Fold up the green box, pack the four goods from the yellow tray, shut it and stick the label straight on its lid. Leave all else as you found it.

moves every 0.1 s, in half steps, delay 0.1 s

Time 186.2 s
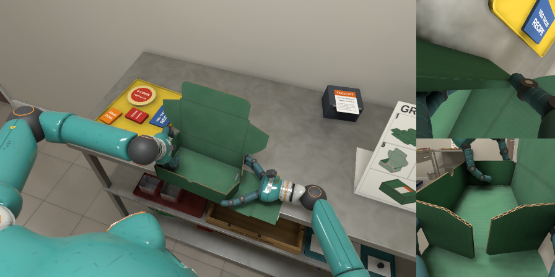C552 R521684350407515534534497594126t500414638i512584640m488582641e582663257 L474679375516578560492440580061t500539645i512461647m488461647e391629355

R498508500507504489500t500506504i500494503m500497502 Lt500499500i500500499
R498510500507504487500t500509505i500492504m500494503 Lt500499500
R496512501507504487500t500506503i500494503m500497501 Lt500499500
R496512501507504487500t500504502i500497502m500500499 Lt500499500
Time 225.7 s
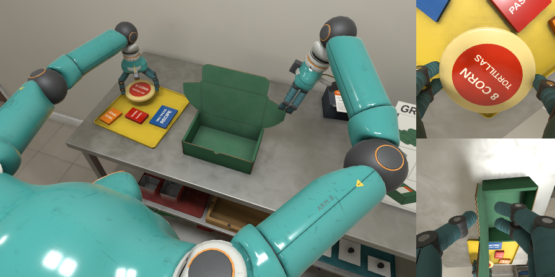C552 R559638386478597510462500407021t500480646i512519646m488519647e573598308 L438679444500600500403500478110t500566645i512439646m488439646e396621383

L567470403500520500500
L572472398498522500500
L575472397498522500500
L574472399498522500500
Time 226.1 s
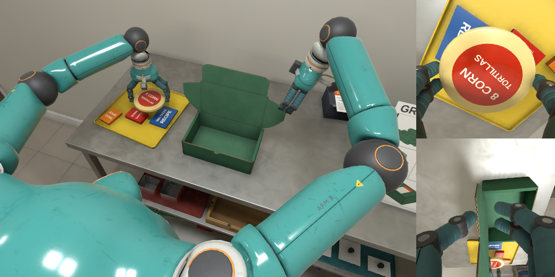C552 R559638386478597509462500407021t500480646i512519646m488519647e573598308 L451672423500600501400500493110t500566645i512439646m488439646e389623382

L576474399498522500500
L583478411498522500500e546478505
L593484430498522500500e567468504
L607490448500520500500e591476498
